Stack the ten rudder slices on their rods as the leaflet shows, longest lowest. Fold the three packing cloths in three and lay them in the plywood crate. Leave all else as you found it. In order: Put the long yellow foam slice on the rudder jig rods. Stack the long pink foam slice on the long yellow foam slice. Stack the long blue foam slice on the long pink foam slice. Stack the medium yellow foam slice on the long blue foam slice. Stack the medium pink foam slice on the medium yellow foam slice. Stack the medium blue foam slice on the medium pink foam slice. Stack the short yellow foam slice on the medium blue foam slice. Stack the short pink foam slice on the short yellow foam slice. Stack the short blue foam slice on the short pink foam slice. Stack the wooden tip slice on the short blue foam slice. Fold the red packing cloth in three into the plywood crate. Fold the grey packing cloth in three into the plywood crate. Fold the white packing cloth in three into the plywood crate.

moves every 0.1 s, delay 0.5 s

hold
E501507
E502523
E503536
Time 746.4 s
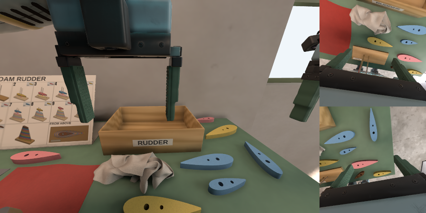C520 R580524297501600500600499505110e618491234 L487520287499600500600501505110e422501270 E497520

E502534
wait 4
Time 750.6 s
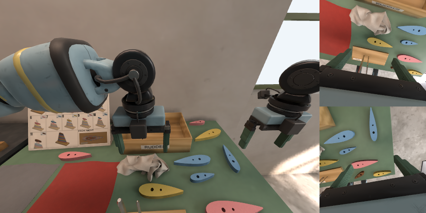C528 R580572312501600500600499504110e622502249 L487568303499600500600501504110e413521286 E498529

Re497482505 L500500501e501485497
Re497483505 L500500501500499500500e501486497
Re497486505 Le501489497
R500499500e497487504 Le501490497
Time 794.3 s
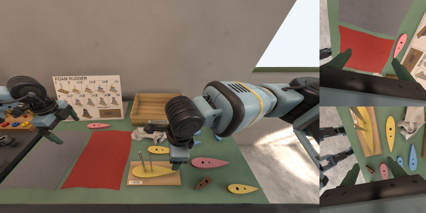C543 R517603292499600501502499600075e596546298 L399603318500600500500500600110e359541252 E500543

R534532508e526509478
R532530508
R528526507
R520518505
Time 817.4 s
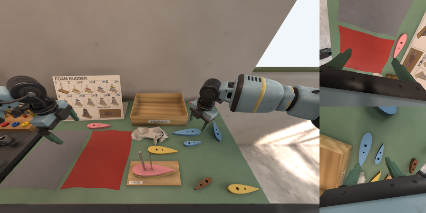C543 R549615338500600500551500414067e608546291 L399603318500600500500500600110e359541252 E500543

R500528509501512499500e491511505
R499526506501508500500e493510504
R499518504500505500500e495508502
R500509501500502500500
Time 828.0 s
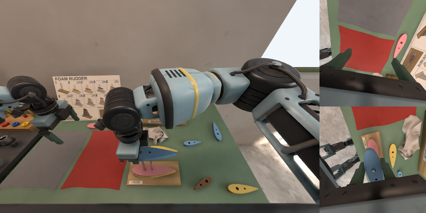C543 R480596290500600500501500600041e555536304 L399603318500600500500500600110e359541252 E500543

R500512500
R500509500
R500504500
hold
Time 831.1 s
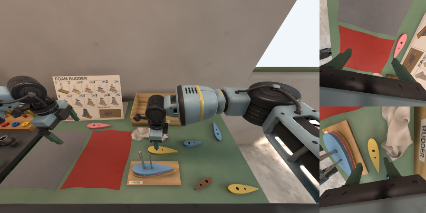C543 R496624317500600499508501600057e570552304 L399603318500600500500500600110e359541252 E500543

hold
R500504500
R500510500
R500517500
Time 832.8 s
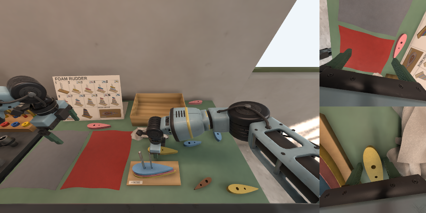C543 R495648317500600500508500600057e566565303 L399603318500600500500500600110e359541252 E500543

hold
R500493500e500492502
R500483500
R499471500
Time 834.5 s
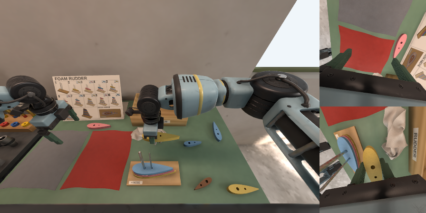C543 R491603314500600500504500600039e567538304 L399603318500600500500500600110e359541252 E500543

R488498459
R490502464
R494507476
R497509489
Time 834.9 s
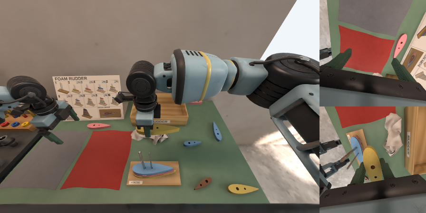C543 R488585308500600500502500600039e564529303 L399603318500600500500500600110e359541252 E500543

R499507497
hold
hold
hold
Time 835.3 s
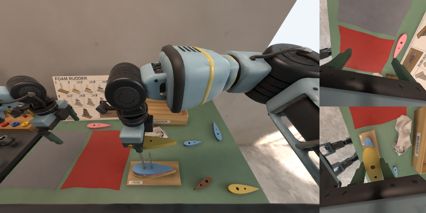C543 R483584291500600500502500600039e559528303 L399603318500600500500500600110e359541252 E500543

R500501500
R500502500
R500504500
R500505500
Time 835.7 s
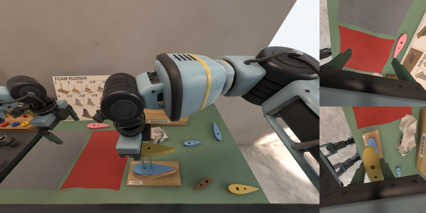C543 R482586290500600500502500600039e558529303 L399603318500600500500500600110e359541252 E500543

R500506500
R500507500
R500507500
R500507500
R500507500
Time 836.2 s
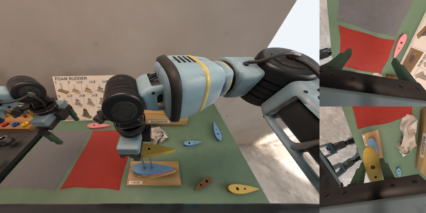C543 R482588290500600500502500600039e558530303 L399603318500600500500500600110e359541252 E500543

R500508500
R500509500e498501500
R500511500
R500513500
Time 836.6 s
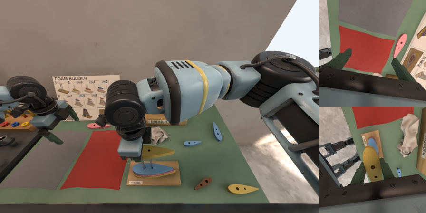C543 R482591290500600500502500600039e558532303 L399603318500600500500500600110e359541252 E500543

R500516500
R500518500
R500519499
R500518499
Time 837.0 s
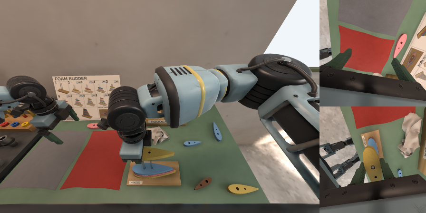C543 R482595290500600500502500600038e558533303 L399603318500600500500500600110e359541252 E500543

R500516499
R500512499
R500509499
hold
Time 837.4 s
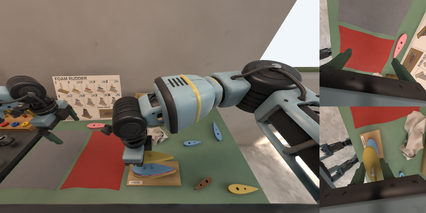C543 R482602290500600500502500600039e557537304 L399603318500600500500500600110e359541252 E500543

hold
hold
R500500499500499500519
hold
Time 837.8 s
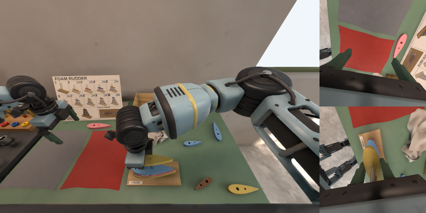C543 R482608290500600500502500600039e557540304 L399603318500600500500500600110e359541252 E500543

hold
hold
R500500501
hold
hold
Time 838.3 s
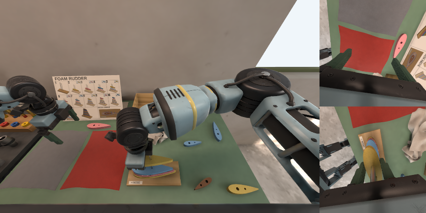C543 R482608289500600500501500600051e557541304 L399603318500600500500500600110e359541252 E500543

hold
R506494500 L500501503500500500460
R513487500 L499503506500500500460
R525482501e526487499 L499504510500500500460
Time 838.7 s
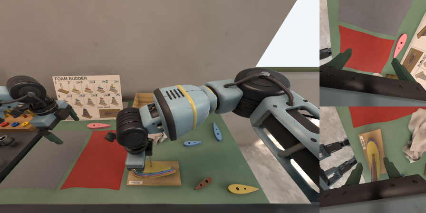C543 R482608290500600500501500600057e557541304 L399603318500600500500500600110e359541252 E500543

R535481502e536485497 L498505513500500500468
R545486505e547490495 L497507515
R550494507499498500500e551496492 L497508515
R551500511499494499500 L498508516
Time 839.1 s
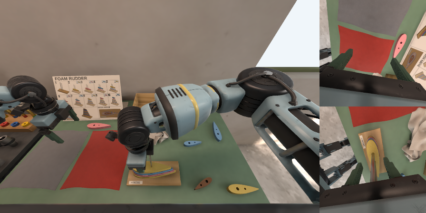C543 R485606290500600500501500600057e560539304 L398604319500600500500500600090e360541253 E500543

R549503516500489499500 L498506517
R544507519500485500500 L497507516
R540508521500482500500 L497507516
R537508522500482500500 L497507517
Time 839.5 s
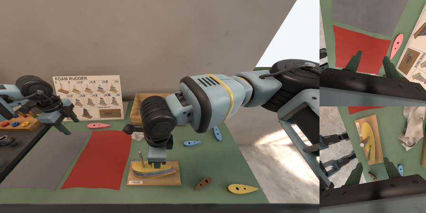C543 R503600291499600500500500600057e579535302 L397607325500600499500501600058e362541258 E500543

R536508521500482500500e530504483 L497507517
R536508521500482500500 L497507516
R535508522501481500500 L497507516
R535509522500482500500 L497508516
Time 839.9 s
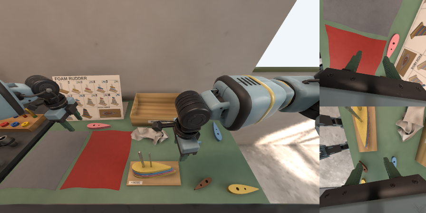C543 R522602299499600500479500598057e599538296 L396609332500600500500500600058e364541263 E500543

R536508522500482499500 L497507517501499500500
R536508522501482499500 L497508516
R535508521501481500500e517502484 L498509515
R536508521500481500500 L498509515
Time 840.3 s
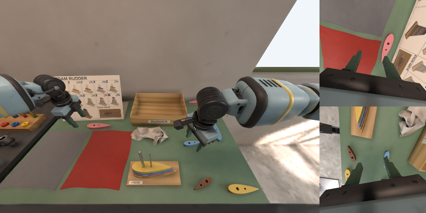C543 R538606309499600500454500589057e612541288 L395613339500600499500501600058e368542269 E500543

R536508522500482500500 L498510515
R536510521500482500500 L497512514
R535509522501482500500 L497512513
R534511521501482500500 L498513511
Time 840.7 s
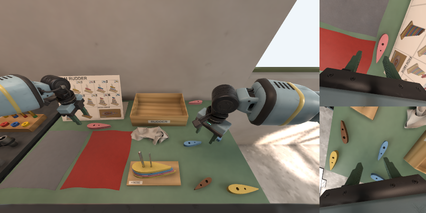C543 R554610318500600500432500573057e620543281 L394616346500600500499500600058e372544274 E500543

R533514521501481500500 L498515509
R530519520500481500500e502505498 L498516508
R528525519500482500500e499507502 L499517506
R522530517501483500500e497511504 L499516505e507506506
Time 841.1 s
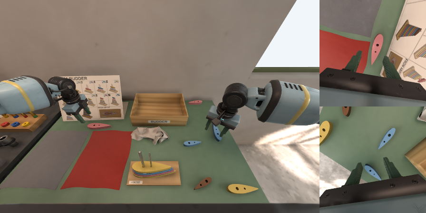C543 R569614327500600500415500552057e625545276 L393621352500600500499500600058e376547279 E500543

R517532514501485500500e495513505 L499514504
R512526510501489500500 L499510503
R507518506500493500500 L499508501
R503508503
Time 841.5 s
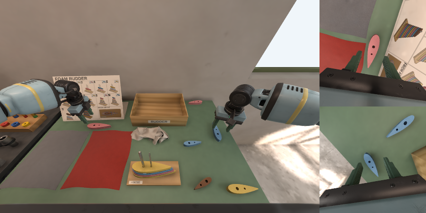C543 R583622335500600499404500527057e626548275 L392628355500600500499500600058e380551283 E500543

hold
hold
hold
R500503501 L500503500
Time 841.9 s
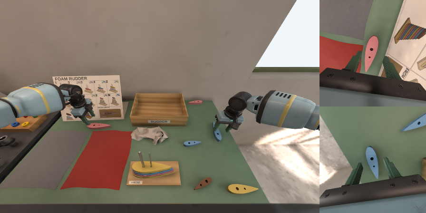C543 R588633340500600499400500510057e624553277 L392633357500600500499500600058e382553284 E500543

R501506501 L500507499
R501511501 L500513498
R501515501500501500500 L500516498500501500500
R501518501 L500519499
R501519501 L499520499
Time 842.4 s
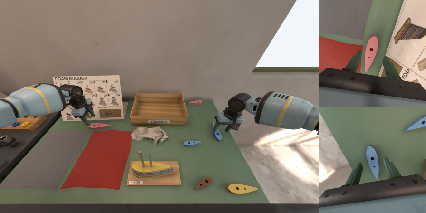C543 R589634340500600500400500509057e624553277 L392633357500600500499500600058e382553284 E500543

R500518500 L500519499
R500515500 L500517499
R500511500 L500512500
R500507500 L500508501
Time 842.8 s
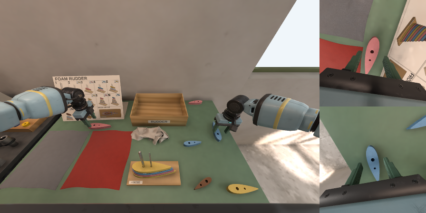C543 R589639341500600499401500510057e623556278 L392639356500600500500500600058e383556285 E500543

R500504500
hold
hold
hold
